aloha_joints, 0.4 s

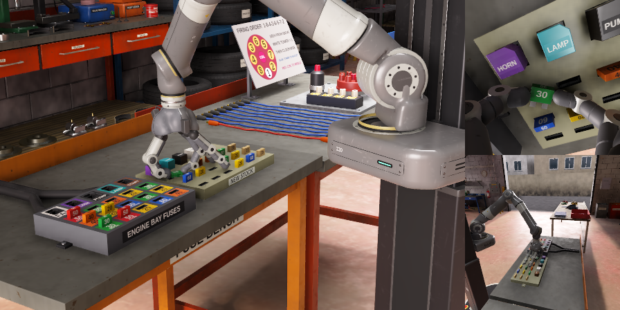R joints 28 48 -45 106 32 55 70, 299 -473 4, 0 0 -100, -100 5 0, 29, tips 0 -28 158, 30 125 157, 0 24 160, -30 125 157. Torso joints 773. Base. Camera 1146 989 563, -55 -79 -29, -82 58 -2
[0.493, 0.834, -0.794, 1.857, 0.566, 0.952, 1.215, 0.19, 0.000, -0.028, 0.158, 0.030, 0.125, 0.157, 0.000, 0.024, 0.160, -0.030, 0.125, 0.157, 0.773, 0.000, 0.000, 0.000]

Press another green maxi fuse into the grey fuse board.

[0.490, 0.831, -0.797, 1.857, 0.561, 0.956, 1.217, 0.07, 0.000, -0.024, 0.157, 0.030, 0.114, 0.166, 0.000, 0.018, 0.158, -0.030, 0.114, 0.166, 0.773, 0.000, 0.000, 0.000]
